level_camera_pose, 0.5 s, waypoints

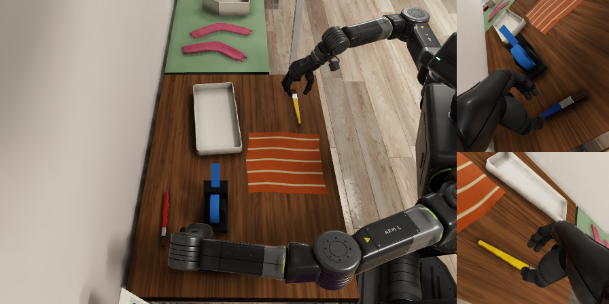R 232 1004 1208, 0 100 0, -100 0 -2, 37, tips 15 21 124, 23 73 125, 6 73 125, -10 40 66, -21 39 59. L -73 1005 569, 1 100 0, -8 0 -100, 37, tips 15 -21 124, 24 -73 125, 6 -73 125, -10 -40 66, -21 -39 59. Base. Camera 1078, -1 74 68, 100 1 0
R558751552500600500400500498037t500500500i500500500m500500500r500500500l500500500 L482751392501600500492500400037t500500500i500500500m500500500r500500500l500500500 B500500500

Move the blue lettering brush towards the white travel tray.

R558758552500600500400500498038i500501500l501500500 L480758392500600500492500400038i500499500r500500501
